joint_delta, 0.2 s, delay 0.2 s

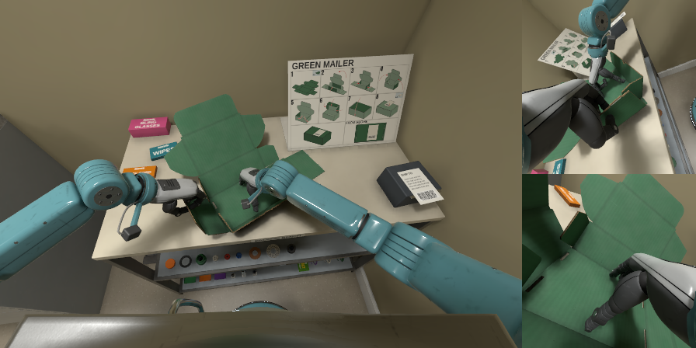R joints 37 9 -60 79 20 -55 34, 472 40 18, -7 12 -99, 89 46 0, 65, tips 16 -9 124, 15 99 126, 6 44 74. L joints 19 51 -36 123 54 -61 -8, 375 181 109, 0 0 -100, -59 81 0, 0, tips 17 -38 105, 20 -52 105, 6 -49 68. Torso joints 377. Base. Head 0 54. Camera 118 0 623, 58 0 -81, 0 -100 0

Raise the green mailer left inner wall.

R478486509516440472559501t500499500i500504498m500500500 L521515496464574512413500t503483489i503512491m500501499 B500500500
